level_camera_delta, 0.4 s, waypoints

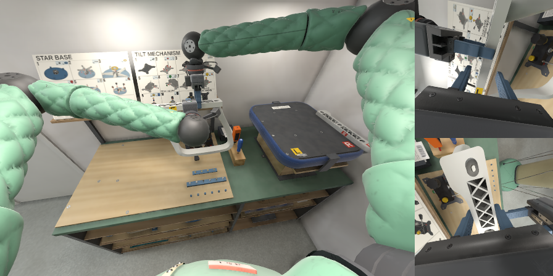R -40 307 541, 4 97 -22, 18 -22 -96, 46. L -74 300 492, -18 23 96, 4 97 -23, 55. Base. Head -6 43. Camera 1527, 0 69 73, 100 0 0

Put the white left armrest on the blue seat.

R520483502500500500490 L489448481495492490500 B500500499
